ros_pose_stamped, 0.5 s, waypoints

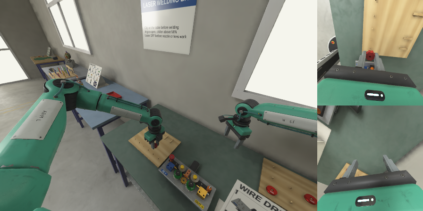R 647 -247 191, 0 -1 -100, 93 37 0, 78. L 554 157 126, -1 0 -100, 86 -51 -1, 25. Base. Camera 143 23 688, 81 22 -55, 26 -96 0
right_pose: {position: {x: 0.6472, y: -0.2469, z: 0.1911}, orientation: {x: 0.563, y: 0.826, z: -0.002, w: 0.002}}
right_gripper: {position: 0.0782}
left_pose: {position: {x: 0.5540, y: 0.1571, z: 0.1258}, orientation: {x: -0.869, y: -0.495, z: 0.004, w: 0.002}}
left_gripper: {position: 0.0250}
base: {forward: 0.0000, left: 0.0000, turn_left: 0.000}

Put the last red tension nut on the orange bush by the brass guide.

right_pose: {position: {x: 0.6472, y: -0.2474, z: 0.1908}, orientation: {x: 0.563, y: 0.826, z: -0.002, w: 0.002}}
left_pose: {position: {x: 0.4809, y: -0.0126, z: 0.1354}, orientation: {x: -0.872, y: -0.490, z: 0.004, w: 0.000}}
left_gripper: {position: 0.0160}
base: {forward: 0.0000, left: 0.0002, turn_left: 0.000}
